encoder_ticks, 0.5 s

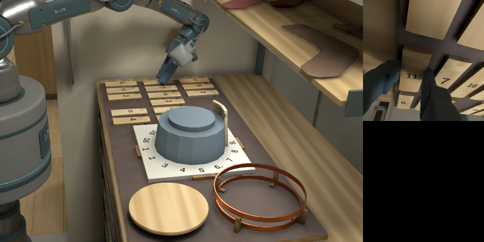R joints -31 75 43 7 91 -153, 556 356 34, -48 -15 -87, 8 -99 13, 37. Torso joints 247. Base. Camera 347 -1234 701, 16 87 -46, 99 -15 5
1690,2897,2540,2126,3084,312,37,247,0,0,2048

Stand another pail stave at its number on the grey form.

1719,2810,2701,2125,3084,339,27,247,0,0,2048
